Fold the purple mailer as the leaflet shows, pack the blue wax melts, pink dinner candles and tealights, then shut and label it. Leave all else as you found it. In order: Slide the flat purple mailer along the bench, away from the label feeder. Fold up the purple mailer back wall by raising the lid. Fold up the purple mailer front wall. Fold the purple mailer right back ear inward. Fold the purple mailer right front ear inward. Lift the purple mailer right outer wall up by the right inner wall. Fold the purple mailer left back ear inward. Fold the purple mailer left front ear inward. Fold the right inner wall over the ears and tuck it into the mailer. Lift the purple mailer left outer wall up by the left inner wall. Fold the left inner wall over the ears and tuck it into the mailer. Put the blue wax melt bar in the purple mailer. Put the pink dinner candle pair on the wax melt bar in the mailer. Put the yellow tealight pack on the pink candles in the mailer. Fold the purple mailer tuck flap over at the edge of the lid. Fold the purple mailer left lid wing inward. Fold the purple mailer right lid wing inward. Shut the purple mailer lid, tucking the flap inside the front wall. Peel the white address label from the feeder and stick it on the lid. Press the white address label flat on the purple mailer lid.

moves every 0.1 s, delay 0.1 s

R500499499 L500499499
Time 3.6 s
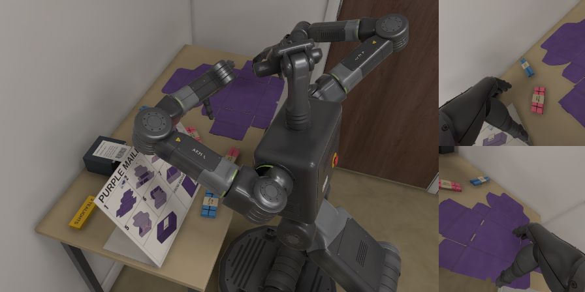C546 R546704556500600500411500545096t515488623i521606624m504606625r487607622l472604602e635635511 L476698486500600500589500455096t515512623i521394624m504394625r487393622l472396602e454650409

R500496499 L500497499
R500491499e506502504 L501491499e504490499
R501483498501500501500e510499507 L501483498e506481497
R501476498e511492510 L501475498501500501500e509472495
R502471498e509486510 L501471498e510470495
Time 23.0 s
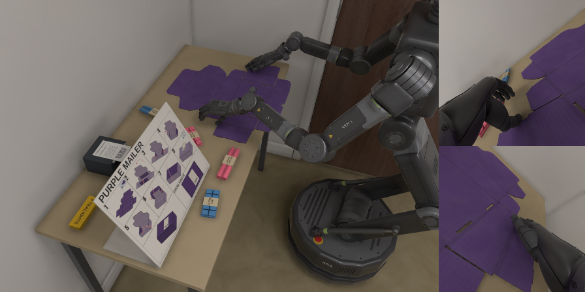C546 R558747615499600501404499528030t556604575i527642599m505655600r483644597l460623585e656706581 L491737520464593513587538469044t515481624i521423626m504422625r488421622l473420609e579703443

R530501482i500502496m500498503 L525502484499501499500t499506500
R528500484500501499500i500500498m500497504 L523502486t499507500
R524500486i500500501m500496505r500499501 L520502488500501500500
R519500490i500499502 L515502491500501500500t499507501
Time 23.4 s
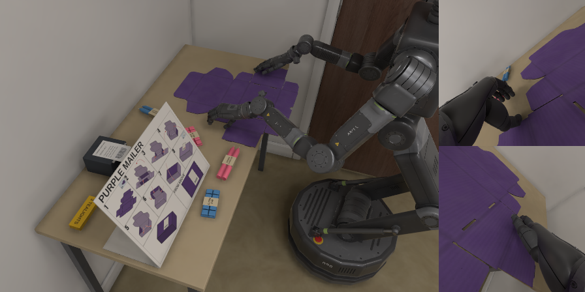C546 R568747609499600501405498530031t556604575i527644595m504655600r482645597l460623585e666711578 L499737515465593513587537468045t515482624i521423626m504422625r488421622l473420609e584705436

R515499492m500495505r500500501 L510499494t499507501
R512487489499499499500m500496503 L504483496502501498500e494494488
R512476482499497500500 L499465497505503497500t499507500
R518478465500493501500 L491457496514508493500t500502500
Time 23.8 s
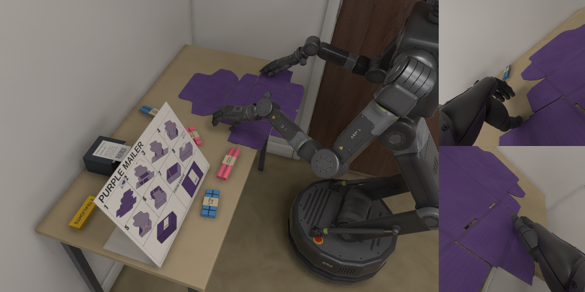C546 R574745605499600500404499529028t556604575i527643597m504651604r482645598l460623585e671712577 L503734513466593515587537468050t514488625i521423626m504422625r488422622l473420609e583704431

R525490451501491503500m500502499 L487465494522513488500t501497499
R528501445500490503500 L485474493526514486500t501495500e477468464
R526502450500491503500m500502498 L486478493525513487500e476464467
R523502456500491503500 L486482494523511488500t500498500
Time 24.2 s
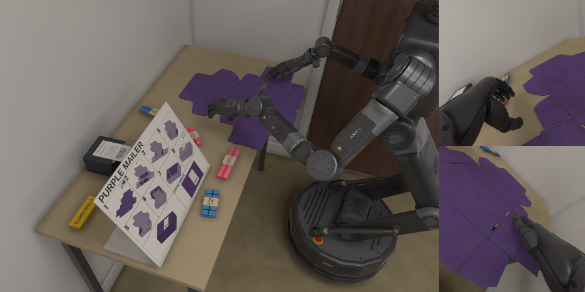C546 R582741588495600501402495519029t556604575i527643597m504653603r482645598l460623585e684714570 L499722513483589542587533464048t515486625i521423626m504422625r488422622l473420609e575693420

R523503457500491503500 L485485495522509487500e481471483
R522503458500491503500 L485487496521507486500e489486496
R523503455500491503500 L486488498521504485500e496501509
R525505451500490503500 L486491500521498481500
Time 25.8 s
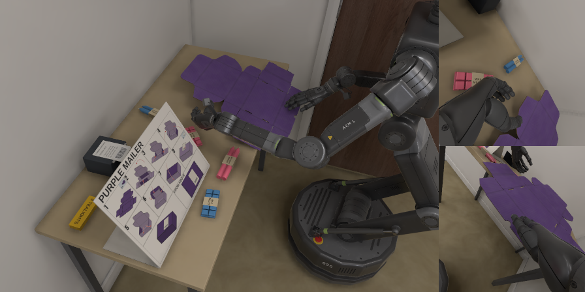C546 R597754553486599499401486492030t556604575i527643597m504655600r482644597l460623585e705713558 L480718518496510599574434509047t515484625i521423626m504422625r488422622l473420609e567689431

Rm501497504 L490506508514482469500
L490505508514482469500
L492504507512485474500
Rm501497504 L495502505507490484500
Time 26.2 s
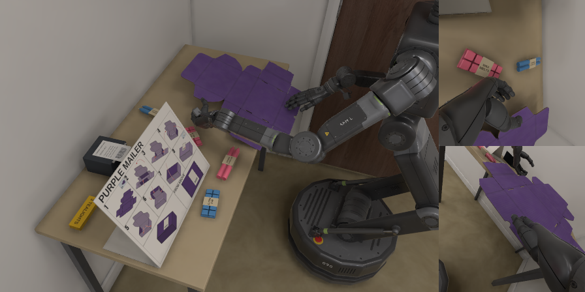C546 R597754553486599499401486492030t556604575i527643597m504654601r482644597l460623585e705713558 L476720521474498597540409509047t515484625i521423626m504422625r488422622l473420609e565689437

L498500502503496494500
Rm501496504
Rm501494506
hold
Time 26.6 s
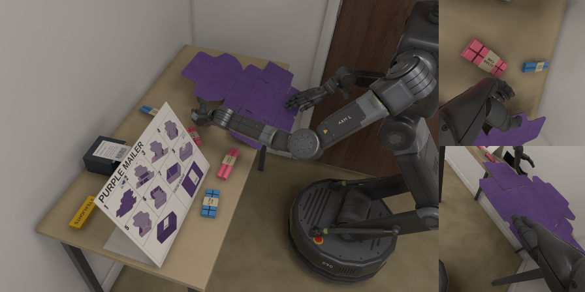C546 R597754553486599499401486492029t556604575i527643597m505653603r482644597l460623585e705713558 L475720522468496595531405506047t515484625i521423626m504422625r488422622l473420609e564689438

Rm499499501
hold
Rm498501499 L500500501
R500500501500500500500m498501498
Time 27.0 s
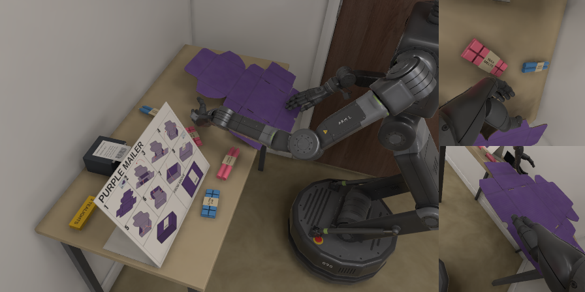C546 R597754553486599499401486492028t556604575i527643597m506651604r482644597l460623585e705713558 L475720522468496595531405507047t515484625i521423626m504422625r488422622l473420609e564689438

Rm498501498
Rm498501498
Rm497500500
hold
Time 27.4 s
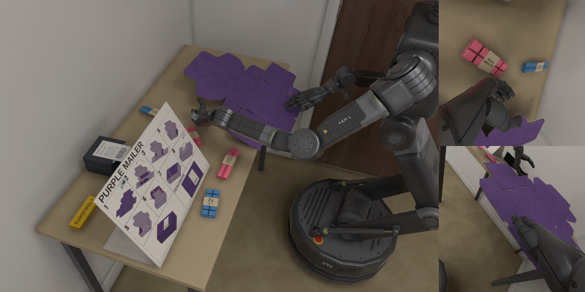C546 R597754553485599499401485492029t556604575i527643597m505653602r482644597l460623585e705713558 L474720522468496595531405507047t515484625i521423626m504422625r488422622l473420609e564689438

L500499502500501500500t500497500i500503500m500502500r500502500l500502500
L501499507498506500500t500495500i500505500m500505500r500505500l500504500
L502499514496512500500t500495500i500505500m500505500r500505500l500504500
L503498519495516500500t500495500i500506500m500505500r500505500l500504500
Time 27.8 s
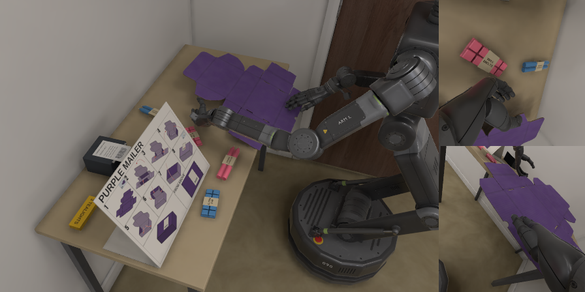C546 R597754553485599499401485492029t556604575i527643597m505653602r482644597l460623585e705713558 L475720523472497596532405506041t515481625i521426626m504425625r488425622l473422609e563687440

L504498521495517499500t500495500i500505500m500505500r500505500l500504500
L504498522495516499500t500495500i500506500m500505500r500505500l500505500
Rm498499502 L506498524496515500500t500495500i500506500m500505500r500505500l500505500
L510498531497512500500t500495500i500506500m500505500r500505500l500505500
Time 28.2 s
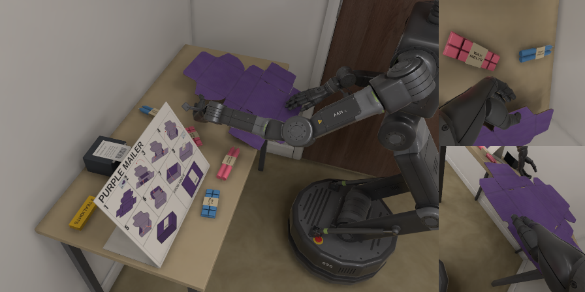C546 R597754553485599499401485492029t556604575i527643597m505653602r482644597l460623585e705713558 L477720531493503600532405505029t515476625i521433626m504432625r488431622l473428609e558681451

Rm498500501 L515499538498507500500t500495500i500506500m500505500r500505500l500505500
L518499544499503500500t500495500i500506500m500505500r500505500l500505500
Rm498499501 L519500545t500495500i500506500m500505500r500505500l500505500
Rm498497503 L514499532t500495500i500506500m500505500r500505500l500505500
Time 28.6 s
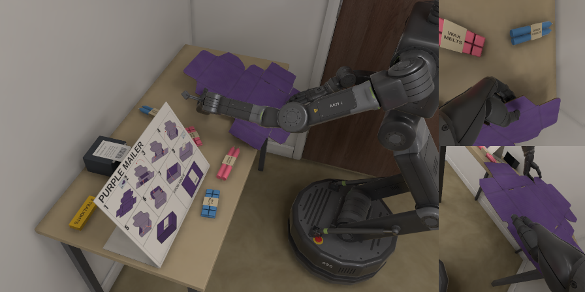C546 R597754553485599499401485492030t556604575i527643597m504654602r482644597l460623585e705713558 L483720545503506600533406504016t515470625i521440626m504438625r488437622l472434609e558680461

Lt500495500i500506500m500505500r500505500l500505500
Rm498499500 L501499502t500494500i500506500m500505500r500505500l500505500
Rm499501499 Lt500494500i500505500m500505500r500505500l500505500
Lt500494500m500505500r500505500l500506500
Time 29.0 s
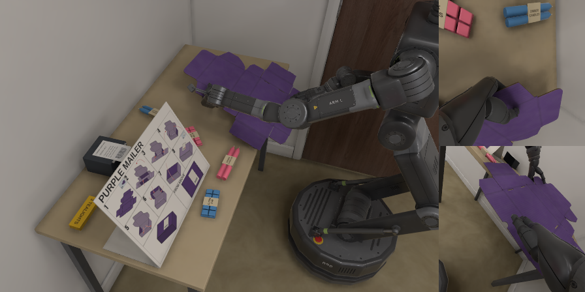C546 R597754553485599499401485492029t556604575i527643597m503653602r482644597l460623585e705713558 L485720551502506600533406505004t515464625i521447626m504444626r488443622l472440609e559680463

Lt500498499i500504499m500501500r500506500l500506500
Rm499501499 Lt500494498i500506498m500500499r500508500l500509500
Rm500501498 Lt501490496i499508497m500500498
Rm500500499 Li499507498m500501499r500502499
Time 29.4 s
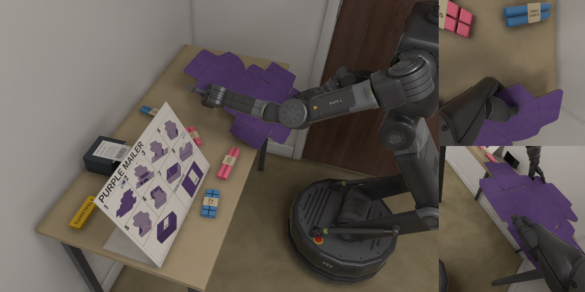C546 R597754553486599499401486492030t556604575i527643597m503655601r482644597l460623585e705713558 L485720551502506600533406504001t515463625i521449626m504446625r487449623l472448610e559680463

Rm501500499 Li499505498r500503499
Rm501500499
Rm501500500 Lr501502499l502501499
Rm501501498 Lr501503499
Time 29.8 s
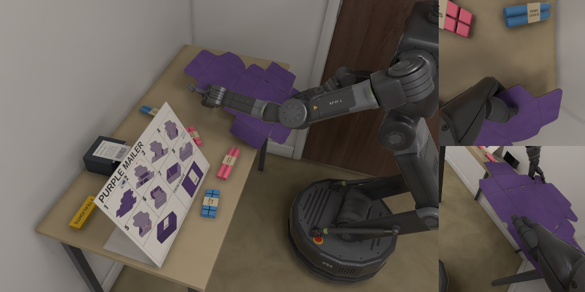C546 R597754553486599499401486492029t556604575i527643597m504653603r482644597l460623585e705713558 L485720551502505600533406504000t515464625i521450625m504447624r487451623l471451610e559680463

hold
Lr500502499l500499500
R498492499500501500500m500501497
R494476498500504500500m500501496
R486463501500505500500m500503495
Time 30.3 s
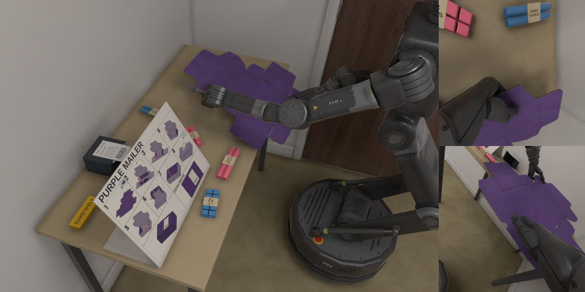C546 R596751553486599499401486494029t556604575i527643597m504653603r482644597l460623585e704713557 L485720551502505600533406504000t515464625i521450625m504447624r487451622l472450609e559680463

R475463509499504500500m500503496e468509498
R466473518497502501500m500500501
R459482523496502502500m500498502 L500499500500501502500
R457489526496502502500 L500498500501501504500
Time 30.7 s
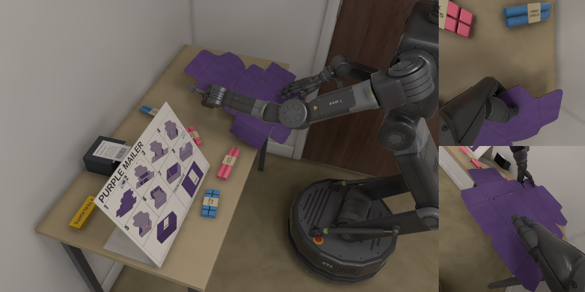C546 R585740558484599497401484499030t556604575i527643597m504654602r482644597l460623585e691716559 L485720551503505600533406504000t515464625i521450625m504447624r487451622l472449609e559680463

R456495525497503502500e458498527 L500497500502501506500i500503499l501501500
R463502522497503502500e468496526 L501496499502501506500
R479511513 L501496499502501506500
R494518505 L501496499502502506500
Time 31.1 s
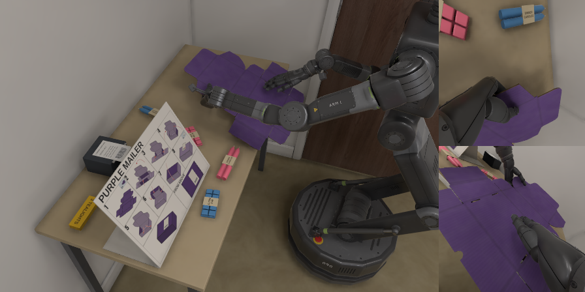C546 R571741566483598493402483502029t556604575i527643597m504653602r482644597l460623585e678716567 L485719551504503600540409502000t515463625i521450626m504447624r487451622l473450609e560682461

R501521499 L501496499502501506500
R502521499 L501496499502501506500
R501522499m500501500r500499501 L501496500502501505500
R502524500m500500501r500499502 L500496500502502505500
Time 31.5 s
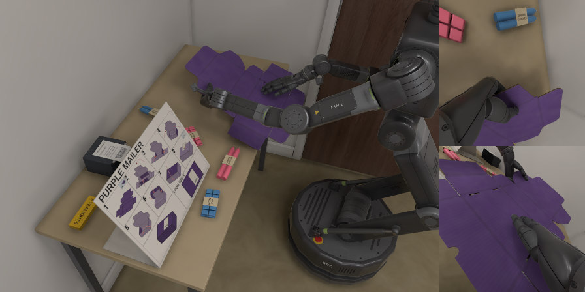C546 R570748566481598494402481503031t556604575i527643597m504657597r482646595l460623585e680716566 L486719551505501600547412499000t515463625i521450626m504447624r487450622l473450610e561684460

R502526499r500497505 L500496501502501505500
R502525499m500496506r500496506 L499496500501501505500
R503519499i500499502m500495507r500496505 Li500502499r501505498l501503499
Ri500498503m500494509r500495506
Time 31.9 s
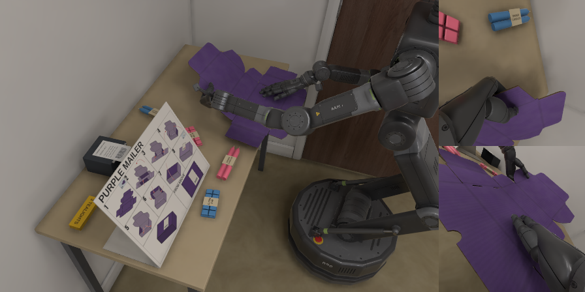C546 R570753566477597494403477503035t556604575i527647592m504660594r482650591l460623585e682716565 L486718551507500600552415496000t514464625i521450625m504447624r486449623l472447610e561685460

Ri499496505m500491511r500494508
R504511499m500491512 Ll503504498
Ri499495506m500490513r499493509 L499495499501500500500t502491498i500501500l502504499
R504512499i499494507m500489513r499492510 L509488495504504505500t501497499r501502499l501501500e503506483
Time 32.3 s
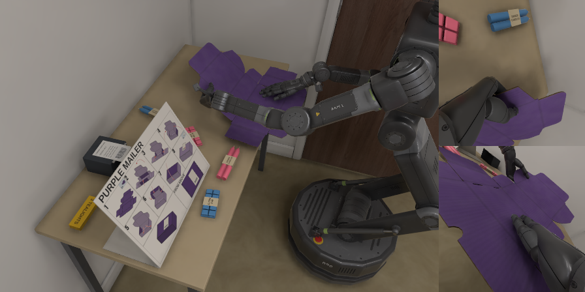C546 R569753566476597494403476503034t556604575i527647592m504659595r482649592l460623585e682716565 L486718551507500600553415496000t514464625i521451625m504447624r486449623l471448610e562685460

R504513499m500488514 L521479490507509512500t501500500i500499500r500499500l500499500
R505514499i499494507r500492509 L531473486510512517500t501501500i500499501m500498500r500499500l500498500
R506514498i499494507m501488513r500492509 L534472486510513519500t501501500i500497501m500497500r500499499l500498500
R506514499i499494507m501487514r500492509 L534476487509512520500t501501499i500495501m500496500r500499499l500499500
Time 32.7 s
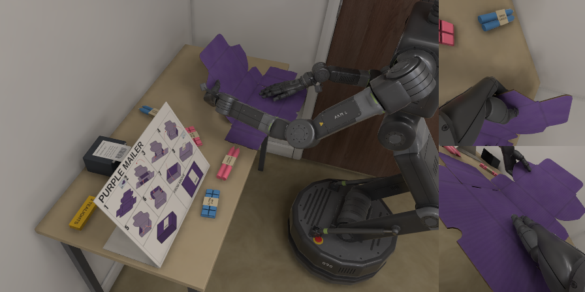C546 R569754566475597495403475503032t556604575i527644595m504657597r482648594l460623585e682716565 L496710546521492598567428480004t513467625i521450626m504446624r486446624l470442611e566692448

Rm501486514r500490510 L533480487508511521500t501504499i500493500m500495500r500497498l502498498
Ri500494507m501485515r500490511 L532484487508509522500t501509499i500486501m500489501r501490498l502490498
Rm500484515r500489511 L532488487507508523500t502515499i500482500m500486501r501484498l503480497
Ri499495506 L533491486506506524500t501510500i500484500m500487501r503481498l503483497
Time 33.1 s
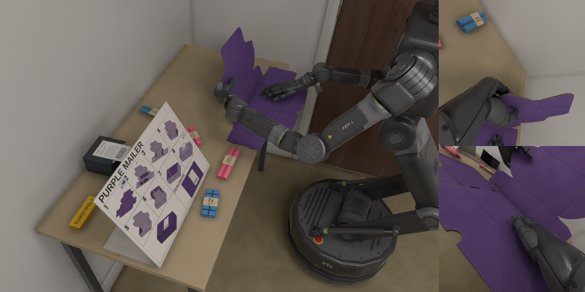C546 R569753566474597495403474502031t556604575i527643597m505655599r483646596l460623585e682716565 L509703541535490593581453465025t514475624i521437627m504435625r486434622l472431610e574699440

Rm500485515r500489511 L534494485505504524500t501504500i500491499r502485497
Rm500485514 L536497485505503525500r503491498l500499500
Ri499495505m500485515 L537500486504502525500r500499500l499503501
Rm500484515r499489511 L538505486504502525500r499505502
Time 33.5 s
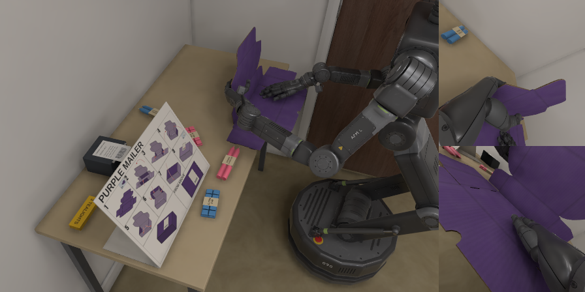C546 R569753566474596495403474502030t556604575i527643598m505655600r483646596l460623585e682716565 L522701535541497591590483459038t515479624i521428626m504426626r489420620l473422608e586706434

L539508486503501525500r498507502l499503501
Ri499496504m500484516 L540513485502500525500m500502499l499503501
Rm500483516 L540518485500499525500r500503500l498504501e544514490
Ri499497503 L539524486500499525500r500503500e546513494
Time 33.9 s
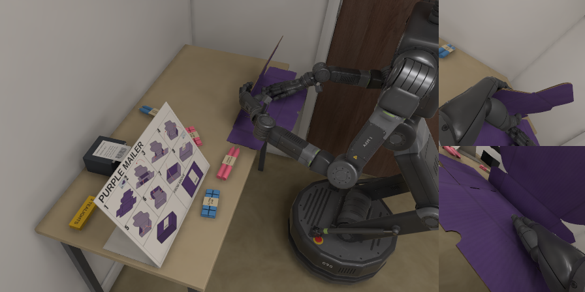C546 R569753566474596495403474502030t556604575i527642598m504655601r482645597l460623585e682716565 L537706529540509591590515459037t515479624i521428626m504428625r487426622l473424609e602712430

Rr500489511 L538528487500498525500r500502500
L536533488501497525500
Rm500482516 L531534490500496524500m500499500r500499500e544508508
Ri499498503 L520526494500497517500r500499500e527503504
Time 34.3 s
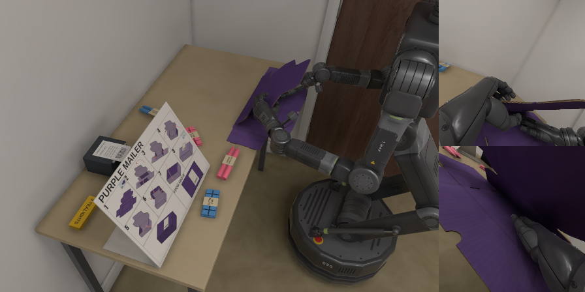C546 R569753566474596495403474502030t556604575i527642598m504654601r482645597l460623585e682716565 L550717524532520593582543463037t515479624i521428626m504428625r487427622l472424610e620716432

Ri499498502m500482517r500489511 L509514498
Ll499505500
Lr500502500l499506500
Ri499499501 Lr500503500l499507500
